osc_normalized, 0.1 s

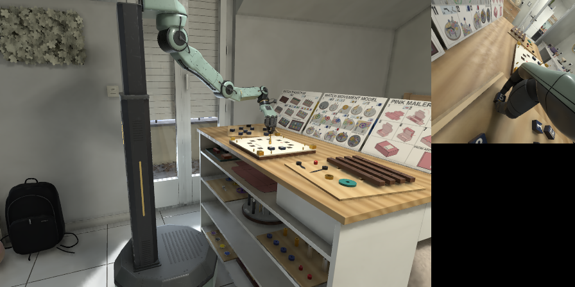R 717 96 31, 0 0 -100, -12 -99 0, 9, tips 19 36 148, 21 76 149, 8 52 87, -13 48 77. Base. Camera -206 -1314 371, 35 90 -25, 93 -36 0

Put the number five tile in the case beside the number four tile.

[0.000, 0.000, 0.000, 0.000, 0.000, 0.000, 1.00, 0.000, 0.000, 0.000, 0.000, 0.000, 0.000, 0.000, 0.001, -0.009, 0.000, 0.000, -0.010, 0.000, 0.000, 0.000]
